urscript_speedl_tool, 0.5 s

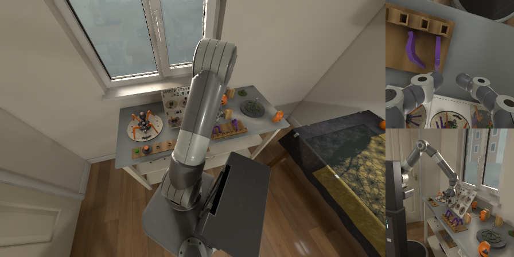R 128 710 591, -5 99 -10, -89 -9 -45, 17, tips 0 -21 176, 30 124 157, 0 19 178, -30 124 157. Base. Head -63 53. Camera 829, 0 80 60, 100 0 0

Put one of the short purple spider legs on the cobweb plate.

speedl(in_tool([0.017, -0.032, 0.002, 0.00, 0.01, 0.05]), a=5)
rq_move(227)
set_thumb([0.000, 0.000, 0.000])
set_index([0.000, 0.000, 0.000])
set_middle([0.000, 0.000, 0.000])
set_ring([0.000, 0.000, 0.000])
set_base([0.000, 0.000, 0.000])
set_head([0.00, 0.00])
